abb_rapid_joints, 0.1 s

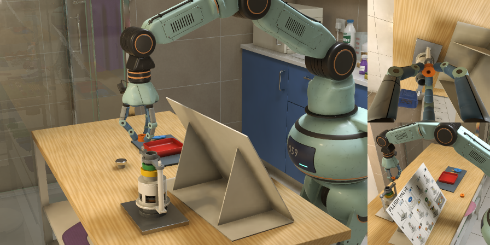R joints -5 47 58 0 70 -161, 641 59 210, 0 1 -100, -97 24 0, 22, tips 0 -19 146, 16 10 147, -16 10 147. Torso joints 312. Base. Camera 1096 1405 695, -37 -88 -30, -92 40 -2
MoveAbsJ [-5.1,46.7,58.3,-0.1,70.2,-161.1], vmax, fine, tool0;
g_MoveTo 21.8;
Set_thumb [0.0,-19.2,145.9];
Set_index [16.1,10.4,146.6];
Set_middle [-15.8,9.5,146.7];
Set_torso [312.4];
Set_base [0.0,0.0,0.0];

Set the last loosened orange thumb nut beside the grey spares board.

MoveAbsJ [-4.4,41.7,59.2,0.0,74.2,-152.8], vmax, fine, tool0;
g_MoveTo 6.7;
Set_thumb [0.0,-11.0,143.1];
Set_index [4.0,5.0,140.5];
Set_middle [-3.2,3.8,140.5];
Set_base [-0.1,0.2,0.0];
